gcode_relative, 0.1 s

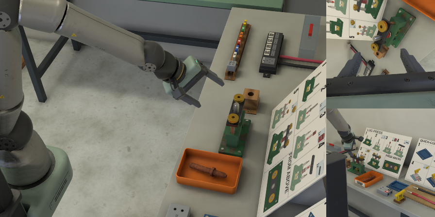R 288 -481 208, 34 -57 -75, -39 64 -66, 80. Base. Camera -672 -725 1132, 66 26 -70, 29 -95 -8

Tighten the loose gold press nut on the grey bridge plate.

G91 G1 X-0.8 Y-0.6 Z0.4 A-0.1 B0.0 C0.1 S80.2
